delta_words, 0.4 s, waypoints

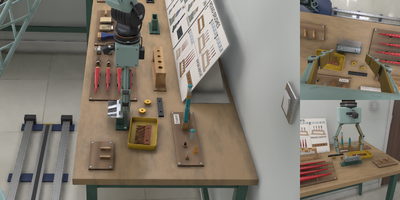R -39 1041 1507, -1 100 -1, -4 1 100, 133. Base. Camera 1136, 3 57 82, 100 -5 0

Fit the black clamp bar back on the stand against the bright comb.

R right 114 down 10 away 62 tipaway 0 B500500500
